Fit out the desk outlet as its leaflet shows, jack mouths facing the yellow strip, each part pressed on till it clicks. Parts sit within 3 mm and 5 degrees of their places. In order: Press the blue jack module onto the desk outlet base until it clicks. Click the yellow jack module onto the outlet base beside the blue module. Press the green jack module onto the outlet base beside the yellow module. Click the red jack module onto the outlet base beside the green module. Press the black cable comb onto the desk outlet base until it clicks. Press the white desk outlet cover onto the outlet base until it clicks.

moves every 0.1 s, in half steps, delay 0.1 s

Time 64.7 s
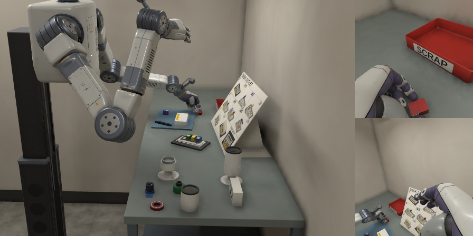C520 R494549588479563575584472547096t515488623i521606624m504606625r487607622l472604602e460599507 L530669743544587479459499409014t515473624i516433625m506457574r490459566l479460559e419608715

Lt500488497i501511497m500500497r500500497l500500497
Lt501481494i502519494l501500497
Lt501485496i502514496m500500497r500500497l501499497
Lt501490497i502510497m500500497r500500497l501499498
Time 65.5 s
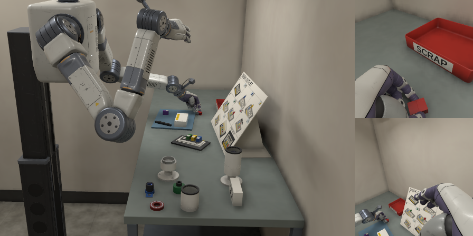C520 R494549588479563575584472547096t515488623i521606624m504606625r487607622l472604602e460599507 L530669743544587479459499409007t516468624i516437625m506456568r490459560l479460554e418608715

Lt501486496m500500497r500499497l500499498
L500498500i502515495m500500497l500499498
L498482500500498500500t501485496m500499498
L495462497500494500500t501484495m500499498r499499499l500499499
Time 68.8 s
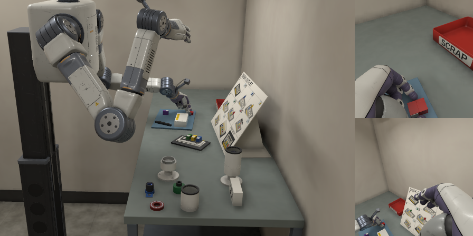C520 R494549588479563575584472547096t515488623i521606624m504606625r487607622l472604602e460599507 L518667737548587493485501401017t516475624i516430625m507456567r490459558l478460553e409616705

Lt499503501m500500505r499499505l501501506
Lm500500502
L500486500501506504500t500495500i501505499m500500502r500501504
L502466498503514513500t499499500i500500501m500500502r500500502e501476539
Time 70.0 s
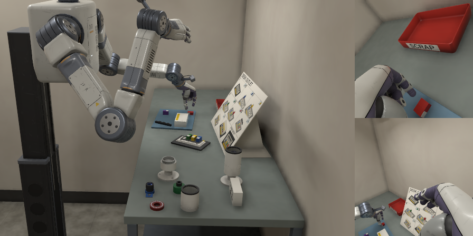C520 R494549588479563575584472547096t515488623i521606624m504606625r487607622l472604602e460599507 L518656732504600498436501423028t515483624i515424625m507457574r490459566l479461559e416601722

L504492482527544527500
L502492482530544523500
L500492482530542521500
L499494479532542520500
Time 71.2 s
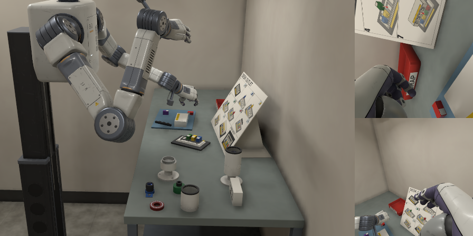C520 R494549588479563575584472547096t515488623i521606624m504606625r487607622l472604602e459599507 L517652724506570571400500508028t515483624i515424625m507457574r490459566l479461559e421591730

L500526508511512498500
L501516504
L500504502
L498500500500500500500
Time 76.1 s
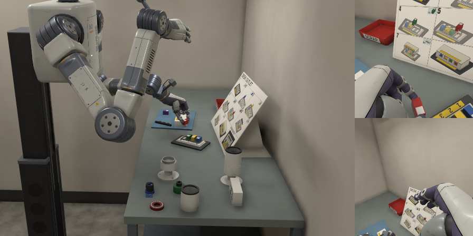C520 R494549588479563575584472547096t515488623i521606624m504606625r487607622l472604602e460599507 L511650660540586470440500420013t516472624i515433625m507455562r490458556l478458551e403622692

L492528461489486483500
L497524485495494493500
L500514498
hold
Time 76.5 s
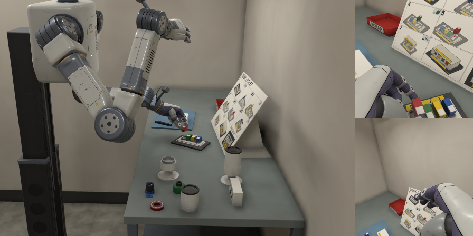C520 R493549588479563575584472547096t515488623i521606624m504606625r487607622l472604602e460599507 L510654650556577469451500413013t516472624i515433625m507455562r490458556l478458551e396625680

L500500500
hold
L500510498
L502526500502500500500
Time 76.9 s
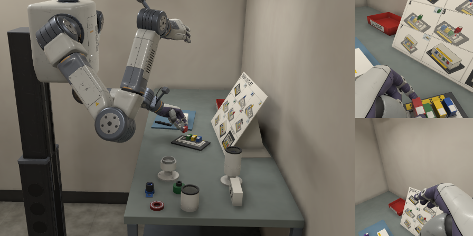C520 R494549588479563575584472547096t515488623i521606624m504606625r487607622l472604602e460599507 L510655650556577469451500413013t516472624i515433625m507455562r490458556l478458551e396625680

L502534500
L500530500
L500522500
L500516500
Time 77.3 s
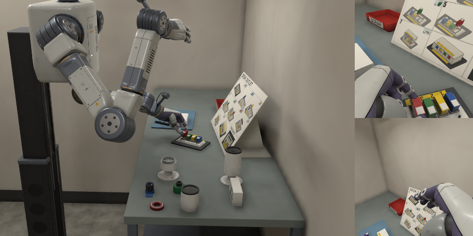C520 R494549588479563575584472547096t515488623i521606624m504606625r487607622l472604602e460599507 L510661650556577469451501413013t516472624i515433625m507455562r490458556l478458551e395625679

L500512500t500480494i503520493r500499499
L498508500500500500500
L500508500
hold
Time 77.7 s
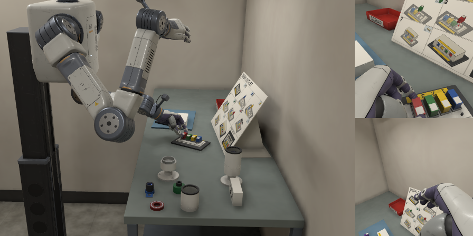C520 R493549588479563575584471547096t515488623i521606624m504606625r487607622l472604602e460599507 L509663650556577470451501413013t515472624i515433625m507455562r490457556l478458551e395625678

hold
L500500500
hold
hold
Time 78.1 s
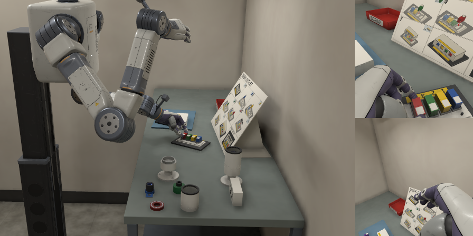C520 R493549588479563575584472547096t515488623i521606624m504606625r487607622l472604602e460599507 L510663650556577469451501413013t515473624i515434625m507455562r490457556l478458551e395625678

hold
hold
hold
hold
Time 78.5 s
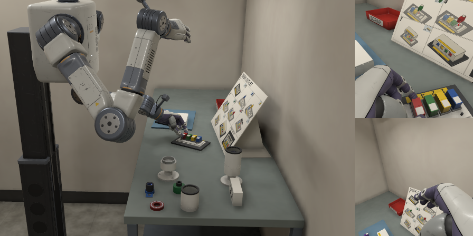C520 R494549588479563575584472547096t515488623i521606624m504606625r487607622l472604602e460599507 L510663650556577469451501413013t515473624i515434625m507455562r490457556l478458551e395625678

hold
Lt501486496i503514496
Lt500496499i501504499
Lt500501500i500499500
Lt500503500i499497500
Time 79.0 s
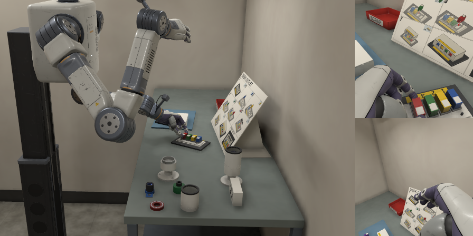C520 R494549588479563575584472547096t515488623i521606624m504606625r487607622l472604602e460599507 L510663650556577469451501413015t515473624i516433625m507455562r490457556l478458551e395625678

Lt500506500i499495500m500500501r500500501
Lt500508500i500493500m500501505r500501502l500500503
Lt500506500i500495500m500501506r500502506l501502505
Lm500500506r500501504l500501503
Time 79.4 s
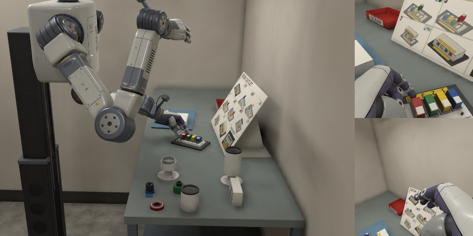C520 R494549588479563575584472547096t515488623i521606624m504606625r487607622l472604602e460599507 L510663650556577469451501413024t515480624i515426625m507456565r490458557l478458552e395625678

L500496500m500500506r500501506l501502505
L500488500m500500505r500501505
L500482500t500492500i500506500m500501504r500501505l501501504
L500480500t500488500i500511500
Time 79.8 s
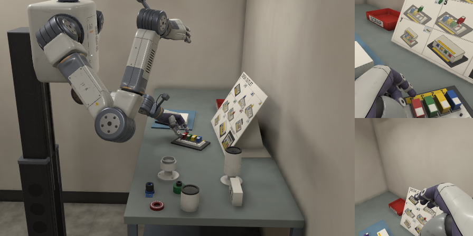C520 R494549588479563575584472547096t515488623i521606624m504606625r487607622l472604602e460599507 L510661650556577469451501413026t515482624i515425625m507456572r490460564l479461558e395625678

L500480500502500500500i500511500
L502488500505500507500t500490500i501511500
L502496498507500514500t501500500i500502500
L505498497508500518500t501492498i501509498m500500499r500500498l500500499
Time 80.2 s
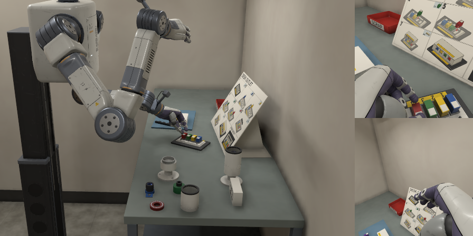C520 R493549588479563575584472547096t515488623i521606624m504606625r487607622l472604602e460599507 L510658650554579471451501413006t515469624i515438625m507457574r490460566l479461559e396625678

L503500497510500521500t500498500i500503500m500500501r500499500l500500501
L503500497510500521500r500500501e538506494
L502500498510500521500t500500501r500500501l500500501e546502506
L504500501510500519500t500498499i500503499m499500500e545500510
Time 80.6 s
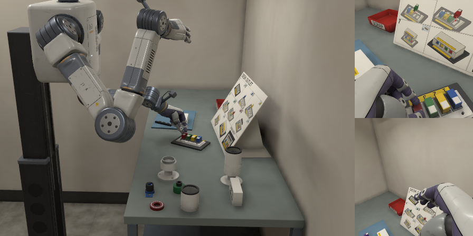C520 R494549588479563575584472547096t515488623i521606624m504606625r487607622l472604602e460599507 L510658650542588477451500413002t515466624i516441625m507457574r490460566l479461560e402627676

L504500499509500516500t501488497i502512496m500500497r500500497l500500497e539498507
L502500498507500514500t500497499i500504499m500500499r500500499l501500499
L500500498506500510500t501491497i502508497m500500498r500500498l501500498
L500500498503500505500t499506502i499494502m500500502r500500502l500500501
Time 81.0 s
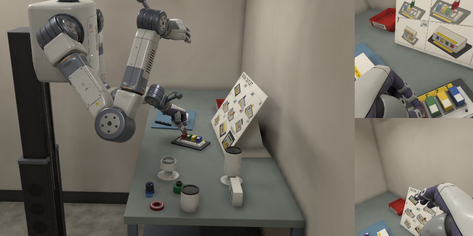C520 R494549588479563575584472547096t515488623i521606624m504606625r487607622l472604602e460599507 L510659650531593483451500413000t516461623i517447624m506457573r490460565l479461558e410626677

Lt500499500i500501500m500500501r500500501
Lt500502501i499498501m500500498r500499498l500500499
Lt500498501i500501501m500500501r500500501l500500501
Lm500500501r500500501
Lt500498501i500501501
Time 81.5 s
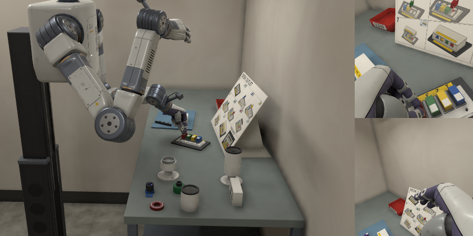C520 R494549588479563575584472547096t515488623i521606624m504606625r487607622l472604602e460599507 L510659650530594484451500413000t515462623i516446624m506457572r490459564l478461558e411627677

Lt499496500i500504500
Lt500497499i500503499l501500500
L500508500t501488496i502512496m500500498r500500498l501500498
L500516500t502480492i503520491m500500497r500500497l501500497
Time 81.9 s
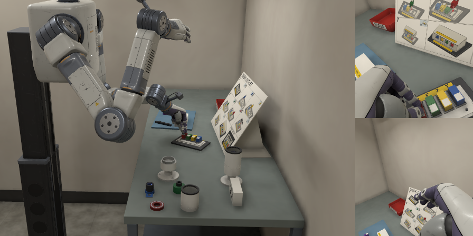C520 R494549588479563575584472547096t515488623i521606624m504606625r487607622l472604602e460599507 L510659650530594484451500413000t515460624i516447626m506457574r490460566l478461560e411627677

L500518500t501489496i502510496m500500497r500500497
L500524502t502482493i503518492m500500497r500500497l501500497
L502530502t502478490i502521489m500500497r500500497
L502538502m500500497l501500498
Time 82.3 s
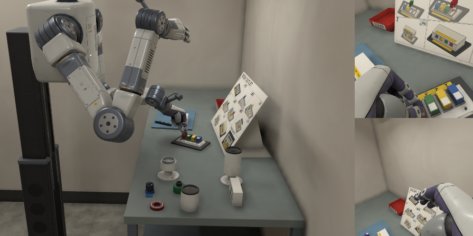C520 R493549588480563575584471547096t515488623i521606624m504606625r487607622l472604602e459599507 L510659649532593483451501413000t515458624i518449625m506457571r490460563l479461557e411626676

L502544502m500500497r500500497l500500498
L503548505t502479491m500500497l500500498
Lm500500497r500499497l500500498
Lm500500497l500499498
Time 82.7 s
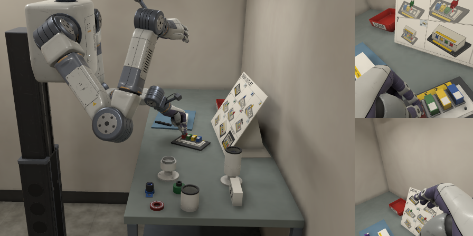C520 R492549588480563575584471547096t515488623i521606624m504606625r487607622l472604602e459599507 L510659649533593483451501413000t516457623i517448625m506457567r490460559l479461554e411626676

hold
Lm500499498r499499498
L503544503t502480492i504521490r499499499
L503524503t501488495i502514494m500500502r500500501l500500501
L501506504t500501499i500500498m500502505r500501504l500501503e505500505
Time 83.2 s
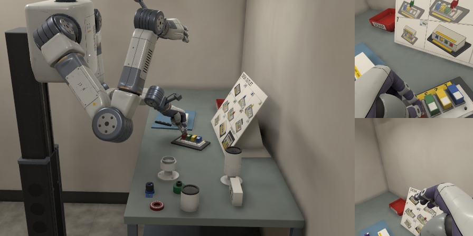C520 R492549588480563575584471547096t515488623i521606624m504606625r487607622l472604602e459599507 L510659649533593483451501413000t516457623i517448625m506456563r490459557l479460552e411627676

L501496504t499510501i499492500m500501507r500501507l500501507
L499486504i499491500
L495468505t500508501i499493501m500500503r500500504
L486454515498500498500t500508501i499492501m500500502r500500502
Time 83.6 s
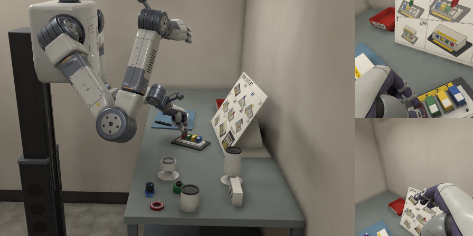C520 R494549588479563575584472547096t515488623i521606624m504606625r487607622l472604602e460599507 L510659650530594484451500413000t515464624i516443625m506457570r490460563l478461558e411627677

L472460543497500495500t500510500i499490500m500500502r500500502l501500501
L455474570495500493500m500500502e438480564
L442486593495500493500m500500502e417466584
L433490606496500491500e403452591
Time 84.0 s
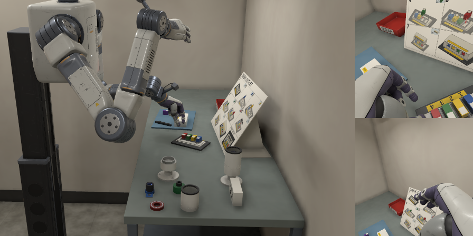C520 R494549588479563575584472547096t515488623i521606624m504606625r487607622l472604602e460599507 L505651658533593482451500413014t515474624i515432625m507457573r490460566l479461560e405625684

L429492607496500491500e398440590
L429494603496500491500e399426584
L434494600496500491500
L439496599495500493500
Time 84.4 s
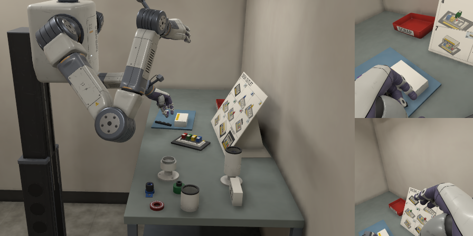C520 R493549588479563575584471547096t515488623i521606624m504606625r487607622l472604602e460599507 L491648681539590479451500413017t515476624i515430625m507457574r490460566l479461560e384612704

L448506587495500493500
L458518568e446440523
L477528540498500498500e472474506
L496532516500500498500e494502492
